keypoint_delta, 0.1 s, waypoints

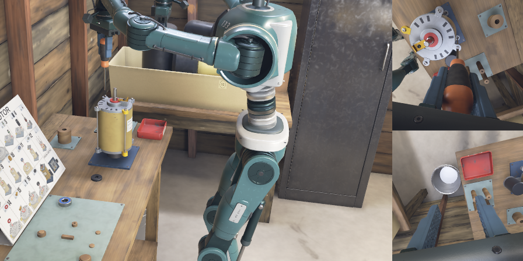R -92 536 1938, 1 100 1, -10 1 -99, 50. L -277 542 1699, 0 100 0, -71 0 71, 29. Base. Camera 921, 3 43 90, 100 -7 0

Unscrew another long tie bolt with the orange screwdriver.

R500500501499501498500500497 L500502500529499485471499514 B500499500
